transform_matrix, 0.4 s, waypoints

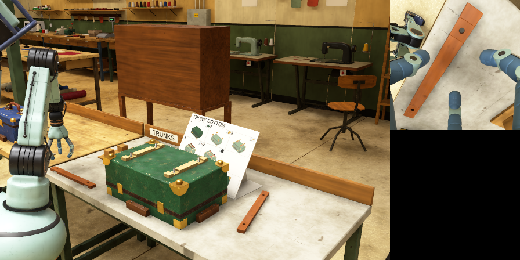R 255 325 96, -1 0 -100, 100 5 -1, 68, tips 0 -42 146, 36 21 147, -37 21 147. Base. Camera -615 -1315 774, 71 63 -31, 66 -75 -1
matrix: -0.051 0.999 -0.010 0.255 0.999 0.051 -0.002 0.325 -0.002 -0.010 -1.000 0.096; gripper: 0.068; thumb: 0.000 -0.042 0.146; index: 0.036 0.021 0.147; middle: -0.037 0.021 0.147
base: 0.000 0.000 0.000

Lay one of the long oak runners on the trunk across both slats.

matrix: -0.028 1.000 -0.004 0.259 1.000 0.028 -0.002 0.237 -0.002 -0.004 -1.000 0.033; thumb: 0.000 -0.043 0.146; index: 0.036 0.021 0.146
